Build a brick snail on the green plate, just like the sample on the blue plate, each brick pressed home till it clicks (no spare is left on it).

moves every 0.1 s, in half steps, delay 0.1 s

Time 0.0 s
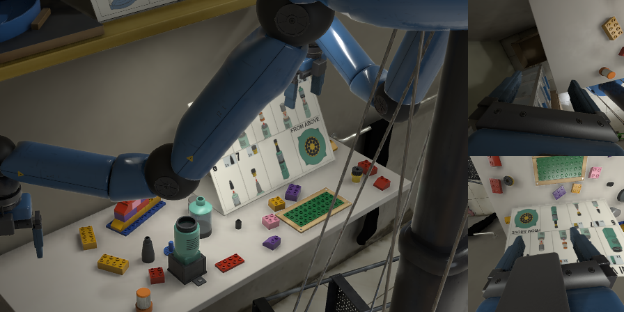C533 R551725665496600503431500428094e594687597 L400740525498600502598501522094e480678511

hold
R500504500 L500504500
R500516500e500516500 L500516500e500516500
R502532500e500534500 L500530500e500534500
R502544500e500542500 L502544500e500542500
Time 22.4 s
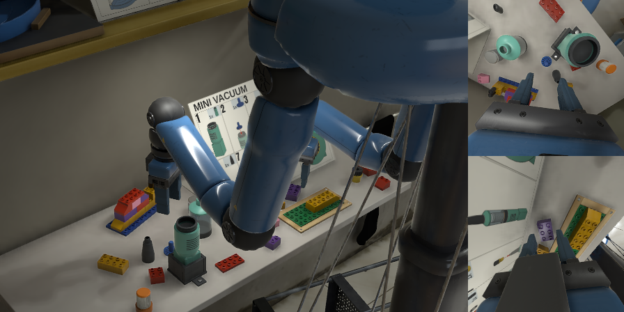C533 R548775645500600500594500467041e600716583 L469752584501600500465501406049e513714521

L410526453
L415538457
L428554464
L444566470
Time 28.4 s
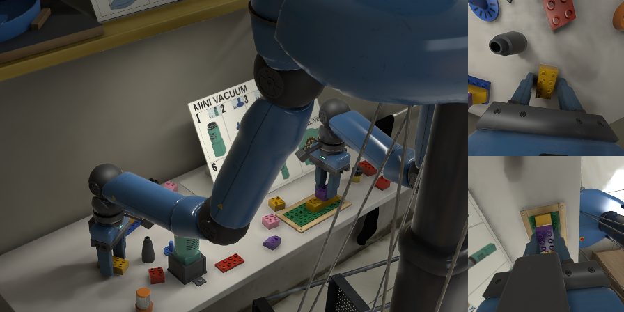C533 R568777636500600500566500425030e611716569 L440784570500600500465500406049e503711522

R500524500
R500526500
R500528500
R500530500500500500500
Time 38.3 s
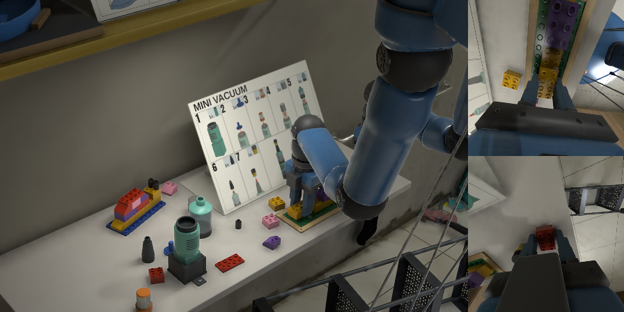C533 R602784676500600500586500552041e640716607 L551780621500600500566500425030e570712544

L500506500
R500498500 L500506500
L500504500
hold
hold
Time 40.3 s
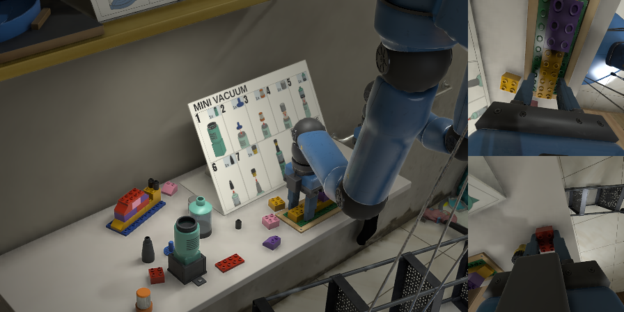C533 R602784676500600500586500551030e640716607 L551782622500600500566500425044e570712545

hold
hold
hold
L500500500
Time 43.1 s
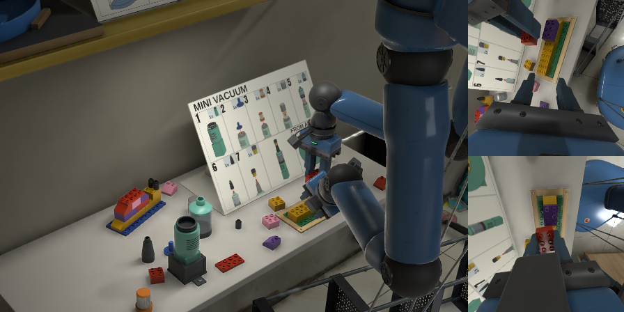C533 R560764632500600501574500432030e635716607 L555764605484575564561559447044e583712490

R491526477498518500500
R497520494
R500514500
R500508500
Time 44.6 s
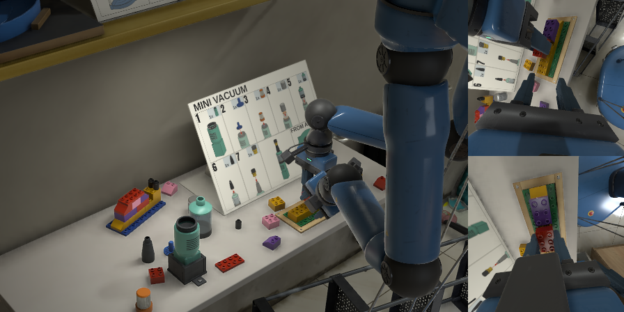C533 R559774628500600500566499425030e635716606 L555764605484575564561559447044e583712490

R502510502
R502508500
R502508500
R500508500
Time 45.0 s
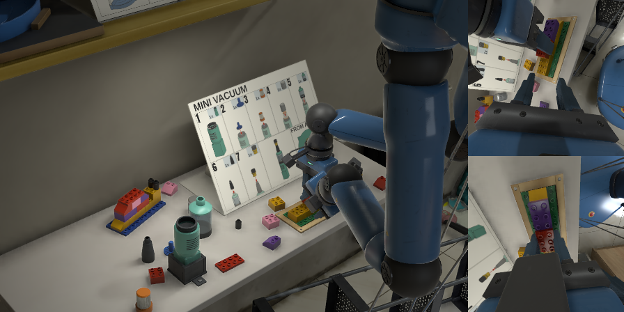C533 R559776628500600500566500425030e636716606 L555764605484575564561559447044e583712490

hold
hold
R500510500
R500518500
R500526500
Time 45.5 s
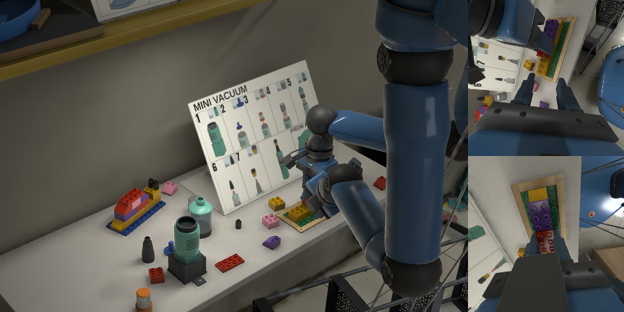C533 R559777628500600500566500425030e636716606 L555764605484575564561559447044e583712490

R500528500500500500500
R500528500
R500530500
hold
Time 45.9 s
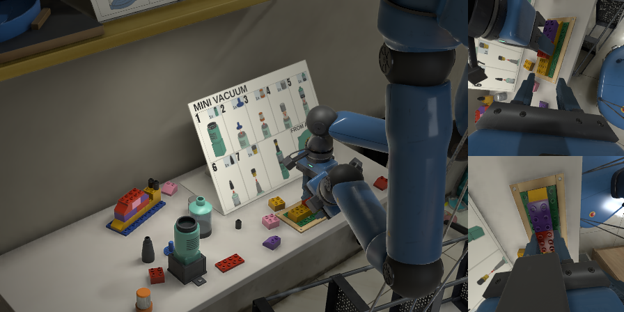C533 R559778628500600500566500425030e635716606 L556764605484575564560559447044e583711490

hold
R500516500500500500514
R500504500
R500500500
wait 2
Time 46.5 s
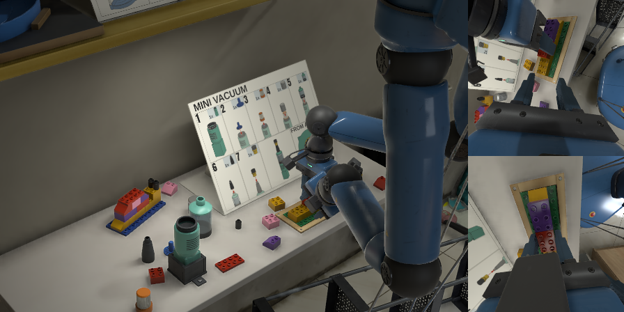C533 R559778629500600500566500425043e636716606 L555764605484575564561559447044e583712490

hold
R500498500
hold
hold
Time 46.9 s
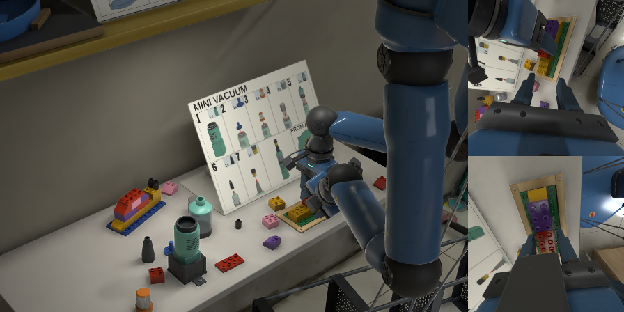C533 R559778628500600500566500425044e636716606 L555763605484575564561559447044e583712490

hold
hold
hold
R500486500 L500500500500500500505
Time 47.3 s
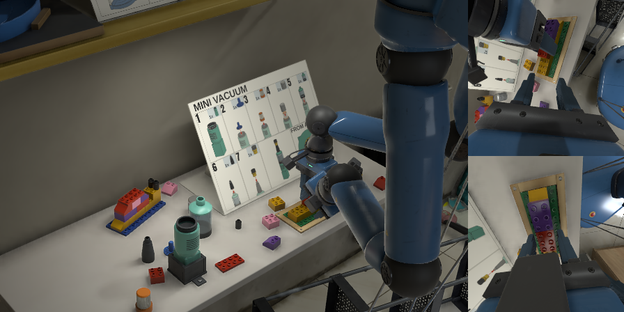C533 R559778629500600500566500425044e636716606 L555764605484575564561559447044e583712490

R504470502500498500500
R525456505500488500500
R551448508500478500500
R578458514500474500500
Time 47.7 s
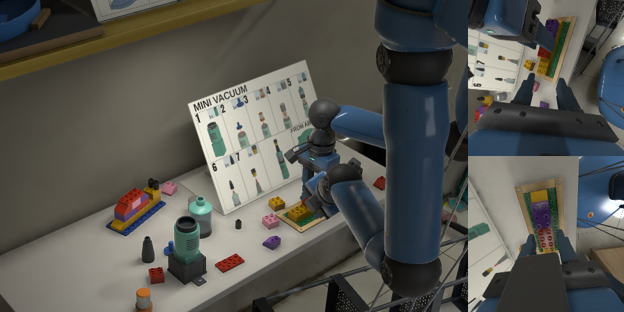C533 R561772629500600500569500427044e638716606 L555764605484575564561559447044e583712490

R596476518500472498500
R605490519500470498500
R605498519502470500500 L498500500
R601502519502470500500 L490502503492502497500
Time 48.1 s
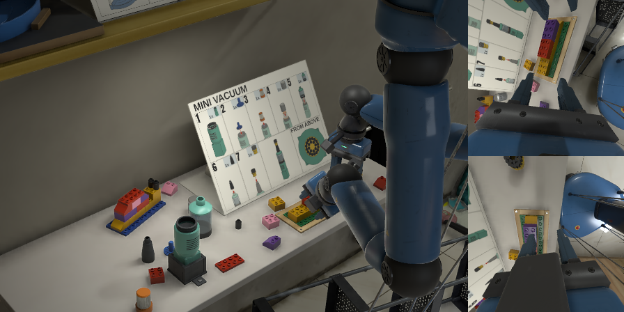C533 R581765632500600500583500444044e653715599 L555764605484575564561559447049e583712490

R595502518500472498500 L481504508483504496500
R580502515500478498500 L469508511475506495500
R562502513502482500500 L461512514469506493500
R541502510502488500500 L460510517465506494500
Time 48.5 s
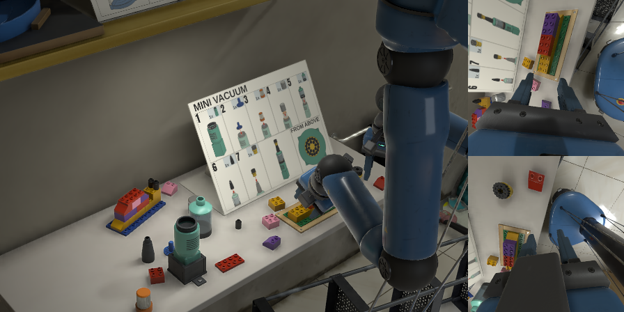C533 R602765635499600500592500462044e664711586 L551765607488582556560551438049e583714498

R525502505500494498500 L459508515465508494500
R512502503 L457508513467508494500
L459510513467508494500
L461512512465508496500
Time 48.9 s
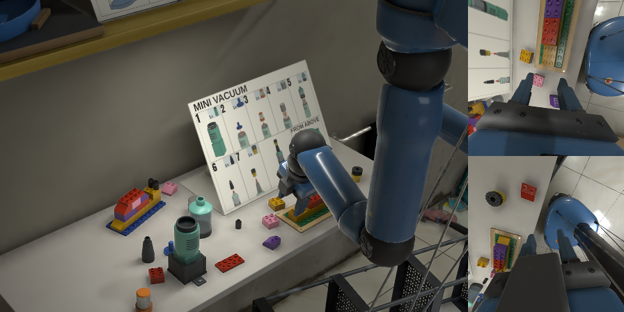C533 R608766637500600500595500468044e665710581 L542767610494594533558530425049e577716517

L461514512465506496500
L467520510467506496500
L474526505471506495500
L486524502482504498500
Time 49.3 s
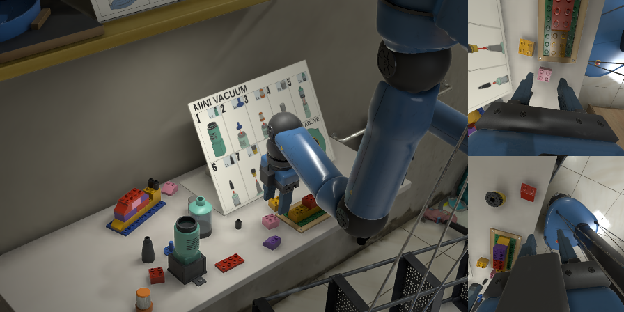C533 R608766637500600500595500467044e665710581 L534771613499600508554507416049e568714536

L496518500
L502512500500500500500
L502506500
L500502500
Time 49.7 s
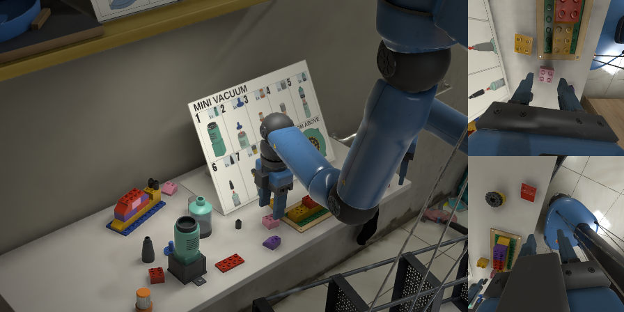C533 R608766637500600500595500467044e665710581 L532775613500600500553500415049e566713541

hold
hold
L500524500
L500546500
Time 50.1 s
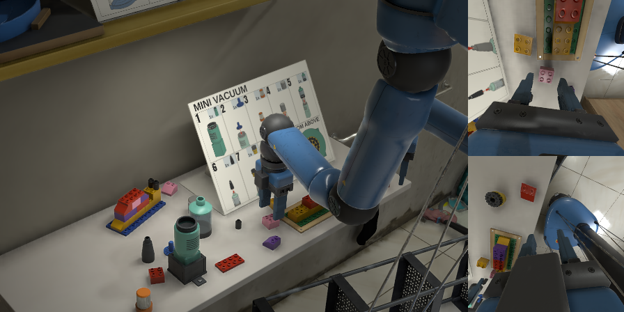C533 R608766637500600500595500467044e665710581 L532775613500600500553500415049e566713541

L500540500
L500524500
L500512500
hold
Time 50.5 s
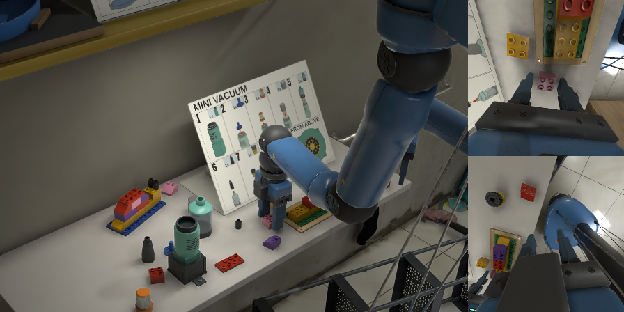C533 R608766637500600500595500467044e665710581 L532783613500600500553500415049e565712542

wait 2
L500500498500500500469
hold
L500500500
hold
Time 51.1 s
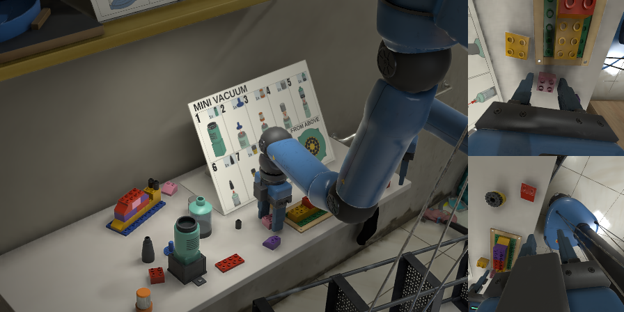C533 R608766637500600500595500467044e665710581 L532784613500600500553500415049e565712542

hold
hold
hold
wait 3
L500488500
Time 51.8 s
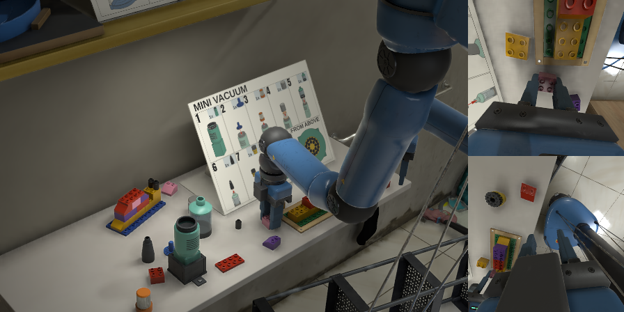C533 R608766637500600500595500467044e665710581 L532784613500600500553500415030e565712542

L502472502
L513454507500496500500
L526440515500492500500
L545440529500492500500
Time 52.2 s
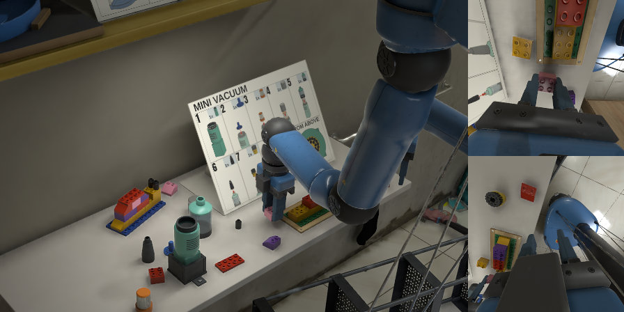C533 R608766637500600500595500467044e665710581 L534776614500600500555500416030e566713541

L563446541500492500500
L573458546500490500500
L578470550500490498500
L576478548500490498500
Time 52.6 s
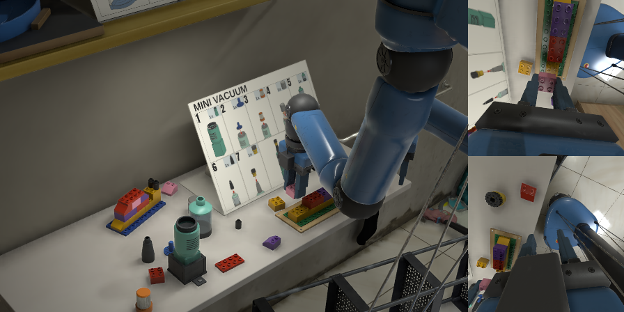C533 R608766637500600500595500467044e665710581 L548766623499600500561501421030e569712545

L569486543500490498500
L552502535
L535518522500496500500
L519520510
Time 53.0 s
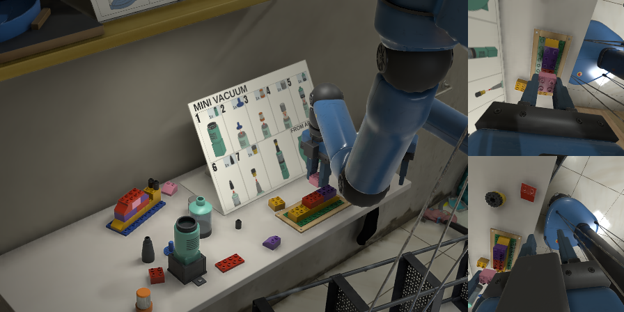C533 R608766637500600500595500467044e665710581 L562765631500600500565500424030e572710552

L506518503
L500512500
L498506500
hold
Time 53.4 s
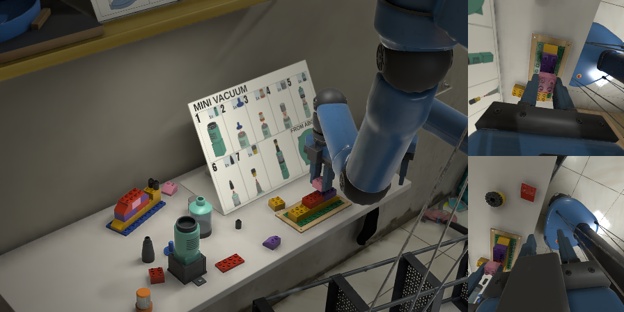C533 R608766637500600500595500467044e665710581 L563768632500600500566500425030e573709553

hold
hold
L500508498
L498518498
L498516498
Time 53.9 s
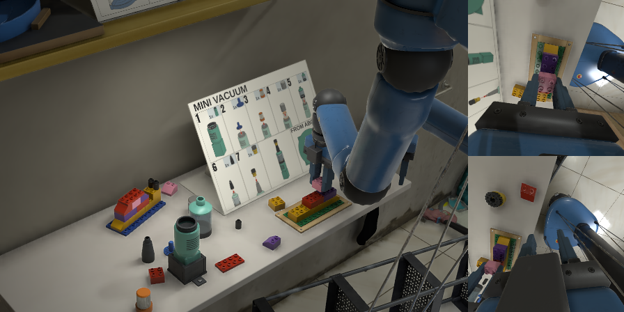C533 R608766637500600500595500467044e665710581 L563769632500600500566500425030e572709553

L500510500
L500508500
L500508500
L500512500
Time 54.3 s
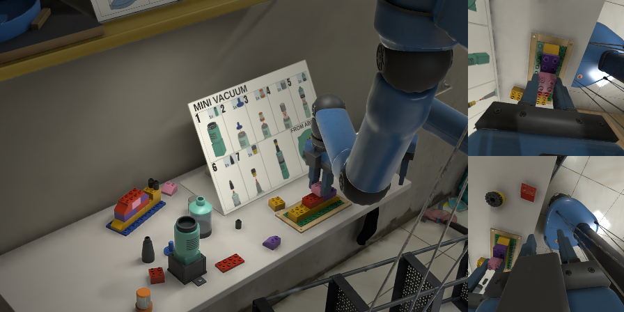C533 R608766637500600500595500467044e665710581 L563772632500600500566500425030e572709553

L500518498
L500526498
L500534498
R498500502 L500536498
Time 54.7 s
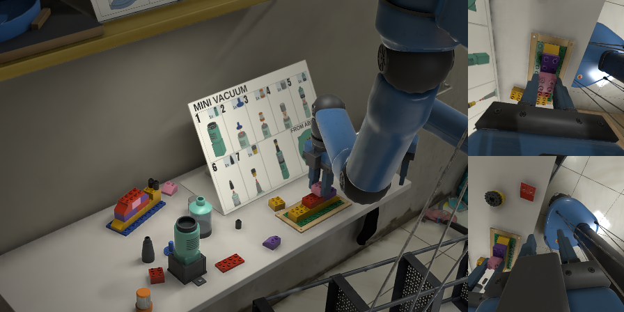C533 R608766636500600500595500467044e665709581 L563772632500600500566500425030e572709554

hold
L500538498
hold
hold
L500520498
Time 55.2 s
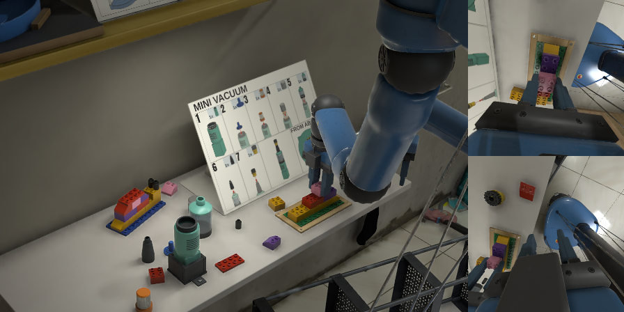C533 R608765636500600500595500467044e665710581 L563772632500600499565499424030e572709554

L500506498
L500502498
hold
hold
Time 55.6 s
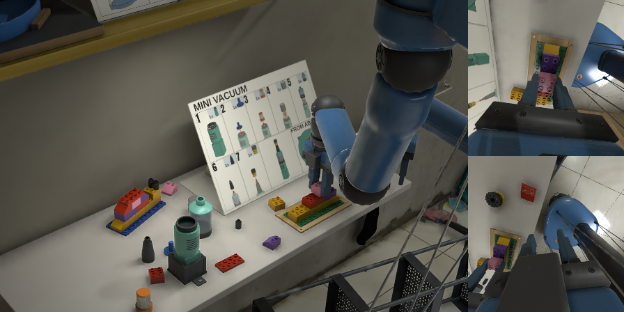C533 R608766637500600500595500467044e665710581 L563772632500600500566499425030e572710553

hold
hold
L502498500
L502496500
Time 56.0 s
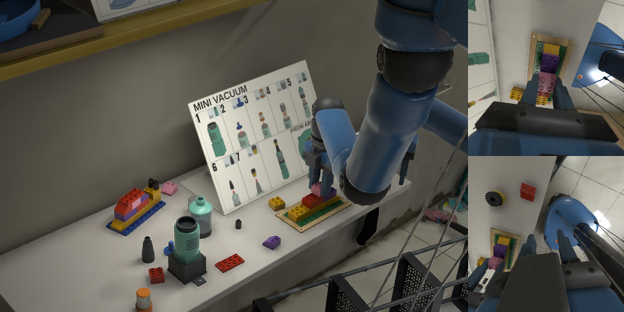C533 R608765636500600500595500467044e665710581 L563772632500600500566500425030e572709553

hold
hold
L500502500
L500506500
